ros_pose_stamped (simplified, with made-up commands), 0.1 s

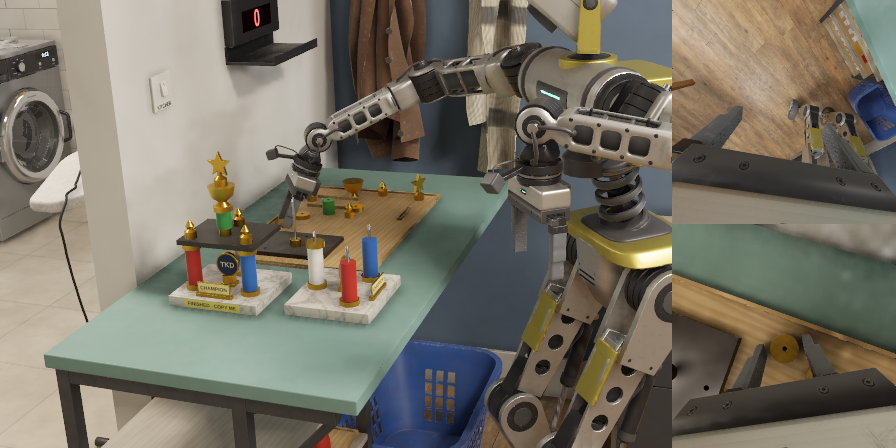R 507 -557 22, 42 -4 -91, -8 -100 1, 50. L 308 351 229, 0 0 -100, 0 -100 0, 110. Base. Camera 937 1616 793, -23 -91 -34, -96 26 -5
right_pose: {position: {x: 0.5072, y: -0.5566, z: 0.0222}, orientation: {x: 0.976, y: -0.036, z: 0.216, w: 0.012}}
right_gripper: {position: 0.0505}
left_pose: {position: {x: 0.3077, y: 0.3505, z: 0.2293}, orientation: {x: 1.000, y: 0.000, z: 0.000, w: 0.001}}
left_gripper: {position: 0.1100}
base: {forward: 0.0000, left: 0.0000, turn_left: 0.000}

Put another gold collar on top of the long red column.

right_gripper: {position: 0.0105}
left_pose: {position: {x: 0.3076, y: 0.3505, z: 0.2293}, orientation: {x: 1.000, y: 0.000, z: 0.000, w: 0.001}}
base: {forward: -0.0001, left: 0.0000, turn_left: 0.000}
